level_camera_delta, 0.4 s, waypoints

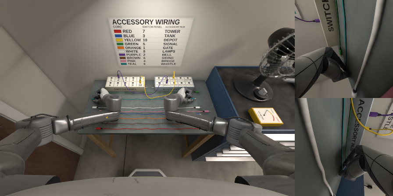R 296 692 493, 87 50 1, -1 0 100, 0, tips 17 39 134, 17 61 136, 7 48 73, -11 44 64. L -350 692 487, -87 50 0, 0 0 -100, 0, tips 17 -39 135, 17 -61 135, 7 -47 72, -11 -45 64. Base. Head 0 54. Camera 703, 0 81 58, 100 0 0

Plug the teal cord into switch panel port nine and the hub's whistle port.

R503493501501500502500t502520493i503482493m500500496r500501497 L509494501500499497501t502480493i503516494m500499496r500499497 B500500500 E501500
